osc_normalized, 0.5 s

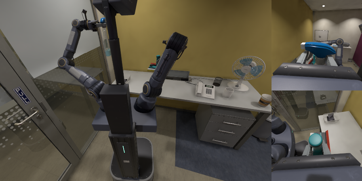R 382 -266 1220, 21 68 -71, 95 -30 0, 30. L 358 144 1532, 0 -100 -1, -100 0 -6, 56. Base. Camera -619 -156 1607, 81 9 -58, 7 -100 -6

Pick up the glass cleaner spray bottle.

[0.000, 0.000, 0.000, 0.000, 0.000, 0.000, 1.00, 0.001, -0.001, 0.000, 0.000, 0.000, 0.000, 0.01, -0.067, 0.021, 0.036]
